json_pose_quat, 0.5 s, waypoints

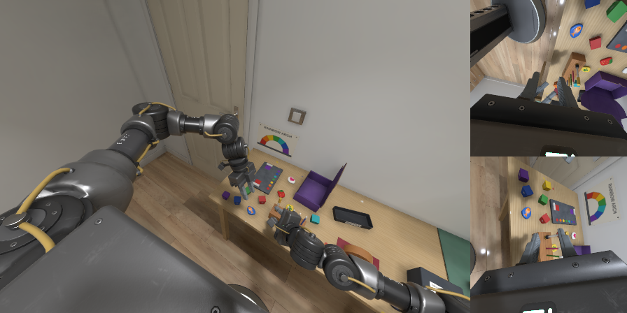R 456 25 212, 61 49 -62, 71 1 71, 36. L 460 152 271, -14 -39 -91, 98 -17 -8, 36. Base. Camera 124 36 828, 63 33 -70, 47 -88 0
{"right": {"position": [0.456, 0.025, 0.212], "rotation": [0.095, 0.559, 0.704, 0.427], "gripper": 0.036}, "left": {"position": [0.460, 0.152, 0.271], "rotation": [0.104, 0.742, 0.637, -0.183], "gripper": 0.036}, "base": [0.000, 0.000, 0.000]}

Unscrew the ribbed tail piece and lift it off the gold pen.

{"right": {"position": [0.490, 0.019, 0.160], "rotation": [0.025, 0.791, 0.375, 0.483]}, "left": {"position": [0.515, 0.087, 0.257], "rotation": [0.027, 0.830, 0.553, -0.067]}}
